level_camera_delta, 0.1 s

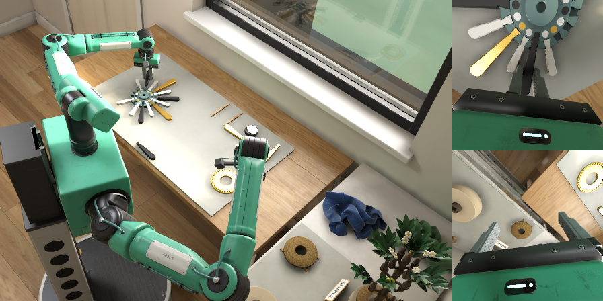R 138 1207 879, 1 100 1, -17 -1 99, 110. L -269 1479 1723, 0 100 0, -100 0 8, 18. Base. Camera 2317, 5 75 66, 100 -6 0

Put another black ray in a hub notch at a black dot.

R500500500 L488515511500491500490 B500500500
